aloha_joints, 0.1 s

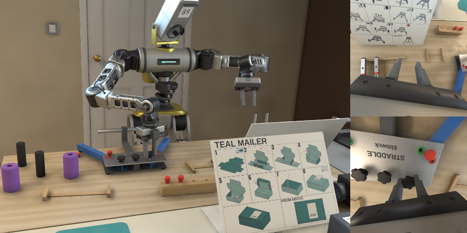R joints 60 34 -66 85 65 -92 -155, 496 -185 68, 2 0 -100, -34 94 0, 29. L joints 77 77 -70 126 72 -69 36, 457 276 253, 57 -15 -81, -26 -97 -1, 36. Torso joints 419. Base. Camera 1925 -550 670, -91 30 -28, 30 95 4
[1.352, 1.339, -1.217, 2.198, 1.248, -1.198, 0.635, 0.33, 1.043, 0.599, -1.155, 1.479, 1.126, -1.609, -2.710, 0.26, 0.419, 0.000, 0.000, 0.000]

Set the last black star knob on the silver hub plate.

[1.352, 1.337, -1.218, 2.196, 1.249, -1.198, 0.634, 0.33, 1.036, 0.595, -1.159, 1.472, 1.119, -1.598, -2.711, 0.01, 0.419, 0.000, 0.000, 0.000]
